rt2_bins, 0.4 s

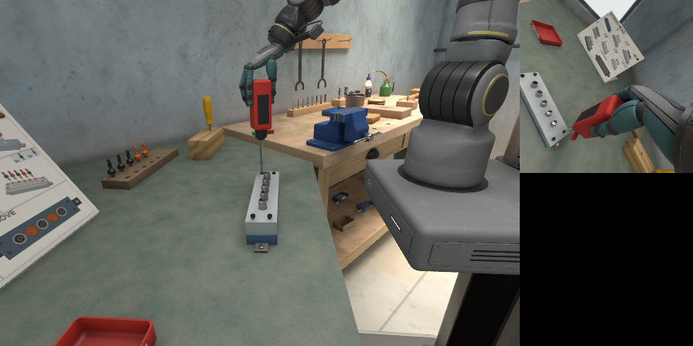R 419 -90 1091, 0 0 -100, 94 34 0, 37, tips 13 18 107, 21 67 108, 2 68 111. Base. Camera 360 509 1167, 11 -91 -39, -99 -10 -4

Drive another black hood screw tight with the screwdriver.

0 130 127 131 128 129 163 186 128 128 128 128 128 128 128 128 128 128 128 128
